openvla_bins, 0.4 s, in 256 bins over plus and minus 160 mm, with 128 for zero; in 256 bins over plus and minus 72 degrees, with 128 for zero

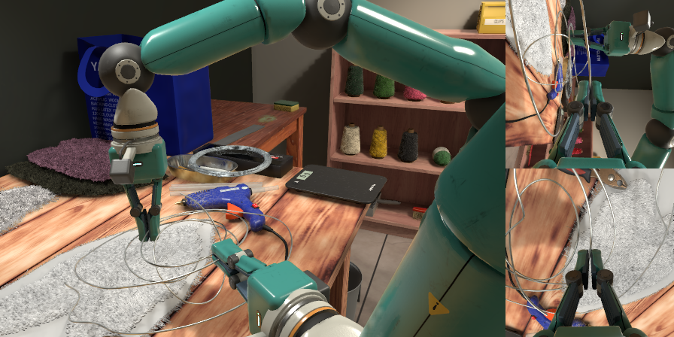R -155 92 628, 6 96 29, -99 8 -7, 2. L -31 101 489, -54 -31 79, -3 -93 -38, 1. Camera 446, -2 -93 -37

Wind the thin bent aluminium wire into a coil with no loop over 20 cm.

154 132 99 120 60 101 0 128 128 128 128 128 128 0
